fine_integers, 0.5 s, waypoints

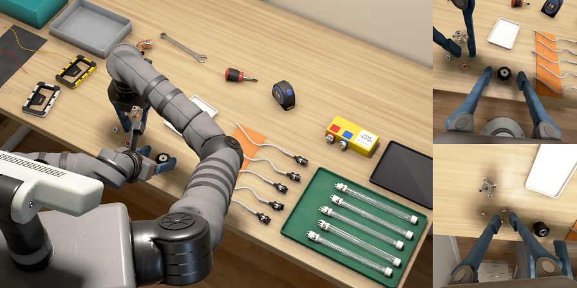R 610 -173 48, 0 0 -100, -39 -92 0, 20. L 495 -225 57, 56 -43 -71, -61 -79 0, 60. Camera -569 -213 1564, 58 -9 -81, -15 -99 0
61048,-17255,4843,30765,-6308,-49,1988,49455,-22494,5677,25473,-8744,10581,6043

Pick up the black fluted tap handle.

60684,-17148,1320,30781,-6295,2,1988,50651,-23421,2259,25482,-8748,10587,6043
